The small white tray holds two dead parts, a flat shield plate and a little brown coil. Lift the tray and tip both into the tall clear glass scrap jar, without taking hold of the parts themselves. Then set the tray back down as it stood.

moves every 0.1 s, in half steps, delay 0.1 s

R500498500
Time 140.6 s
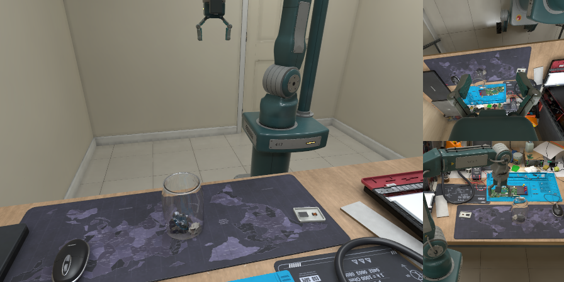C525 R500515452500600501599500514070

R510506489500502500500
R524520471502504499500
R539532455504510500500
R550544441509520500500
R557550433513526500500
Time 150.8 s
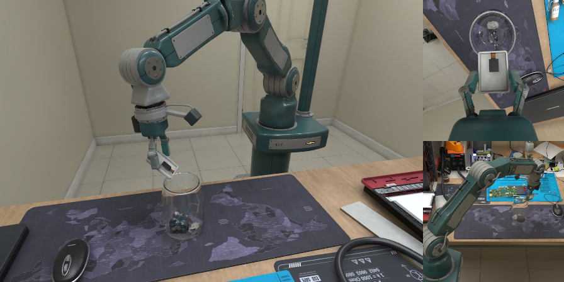C525 R470571376509600498479500402049

R513496500508500536500
R515496499507500539500
R515494499507500539500
R515496499508502536500
R513496500508502536500
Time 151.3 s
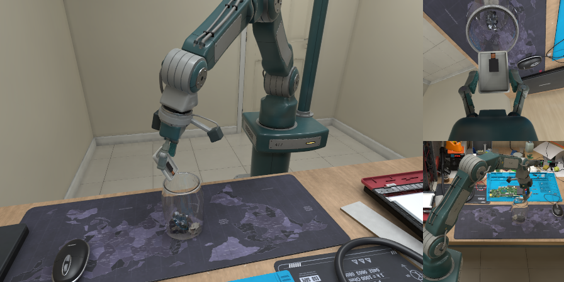C525 R474570375475597505480499402049

R513498500508500536500
R515496499508500536500
R515496499508502536500
R515496499508502536500
R515498499508500536500
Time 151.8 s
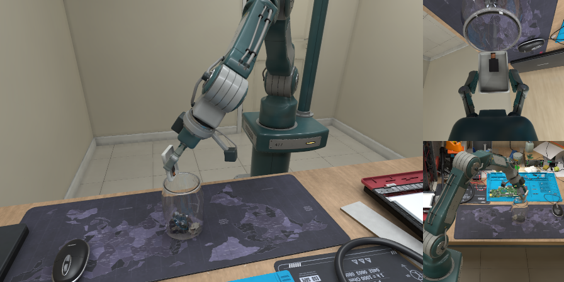C525 R478570374442580513479500402049

R515498499507500539500
R515500499507500539500
R515500499508500536500
R514500498508500536500
R514502498508500536500
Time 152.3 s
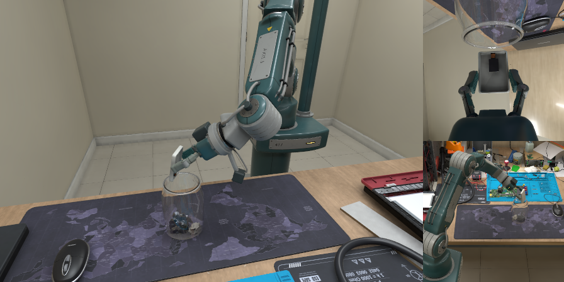C525 R482571373418555517479500402049

R513504500507502534500
R512502501505502531500
R509502500506500526500
R507502501505500520500
R503500501502500510500
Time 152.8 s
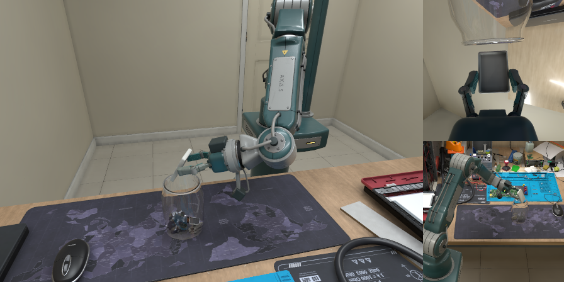C525 R485572373406529520479500402049

R501496502500500504500
R501496502
hold
hold
hold
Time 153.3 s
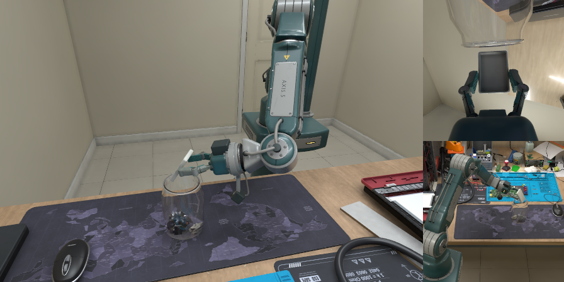C525 R485573373405526520479499402049

R499496503
hold
R499498503
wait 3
R529488506498498492500
R558480510496498482500
R569480512494496474500
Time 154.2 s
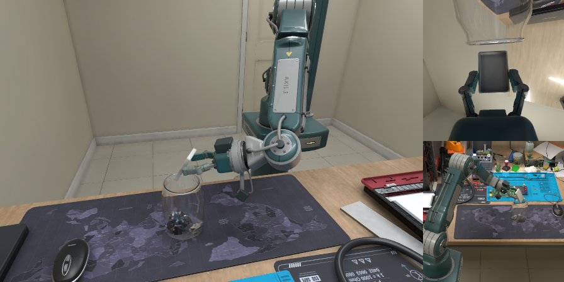C525 R489571373406530519480499402049

R568486512493496466500
R568488512493496461500
R567488511493496461500
R567492511495494460500
R567496511495494460500
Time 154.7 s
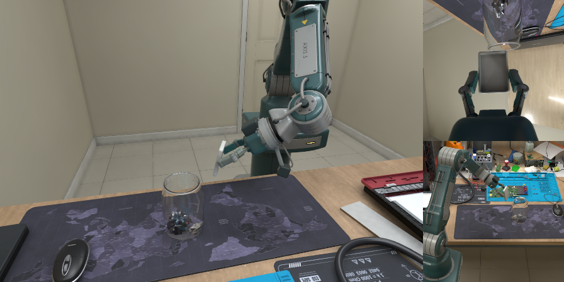C525 R506569376418556514483499401049

R565498512495496460500
R565500512495496460500
R562502511495494460500
R560504510496494462500
R558508510495496460500
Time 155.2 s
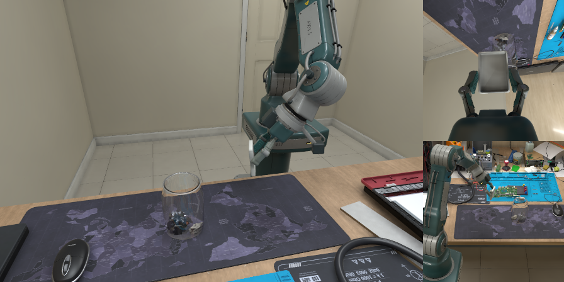C525 R525569379445584506489499401049

R558512510497496460500
R555514509497494460500
R550516508497494460500
R547518507497494461500
R545522507497494461500
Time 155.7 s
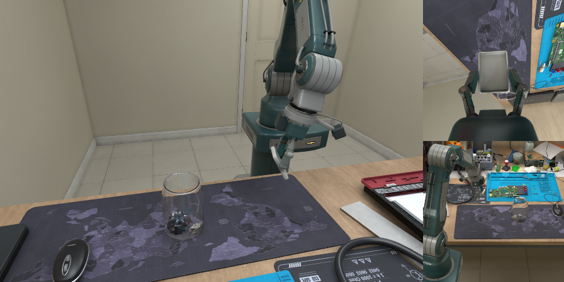C525 R540573381478598501493499400049

R542524509498496459500
R539526508498496459500
R536530505499494461500
R531530505497494461500
R529532506499496461500
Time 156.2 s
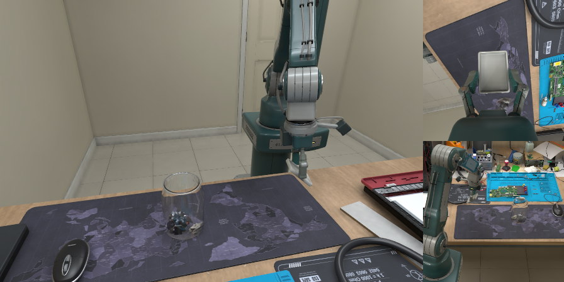C525 R552581382514599499498500400049

R527534505499496461500
R522538505499494461500
R520536504499494461500
R517538503499494461500
R512540503499496461500
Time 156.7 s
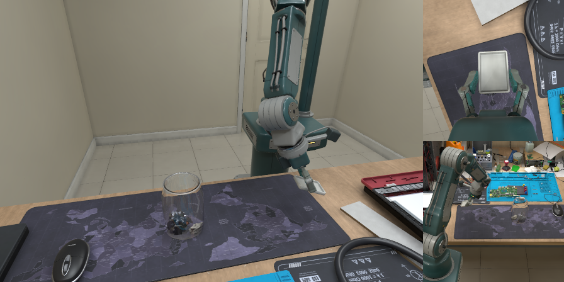C525 R558592383549587501502500400049

R511548504500496462500
R511556504502496466500
R508562503501496479500
R504562503
R503550501499500498500
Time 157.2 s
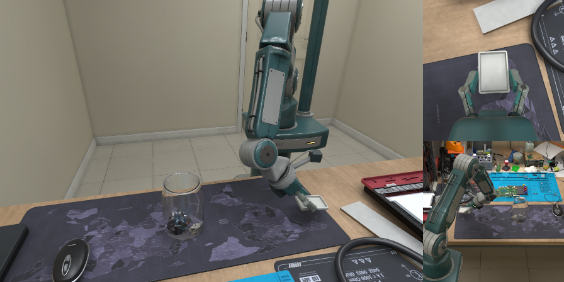C525 R561605383570571504505500400049

R501536502
R501522502
R501512502
hold
hold
